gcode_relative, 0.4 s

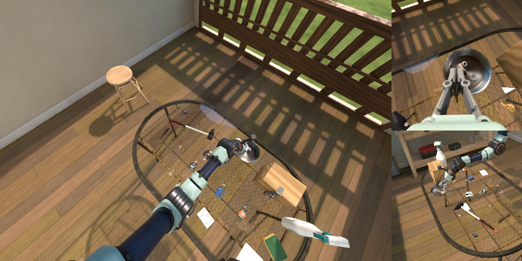R 597 92 106, 69 -9 -72, -13 -99 0, 1. Base. Camera 231 50 842, 21 34 -92, 85 -53 0

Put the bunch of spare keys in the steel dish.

G91 G1 X28.2 Y-26.8 Z-32.2 A0.0 B0.0 C0.0 S0.0
